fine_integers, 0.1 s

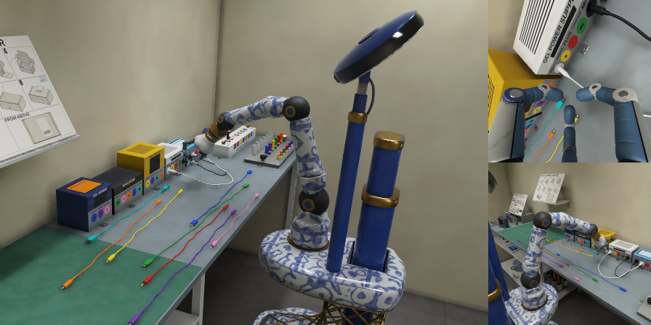R 623 -111 906, 63 0 -78, -78 0 -63, 23, tips 0 -19 132, 17 10 132, -17 10 132. Base. Camera -181 1598 1573, 29 -90 -33, -94 -33 8
62259,-11100,90634,-18222,18303,-6479,2280,0,-1946,13222,1687,974,13232,-1670,957,13220,0,0,0

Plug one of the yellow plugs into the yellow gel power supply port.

62292,-11100,90597,-18223,18302,-6476,2307,0,-1992,13200,1694,988,13225,-1622,939,13212,1,865,0
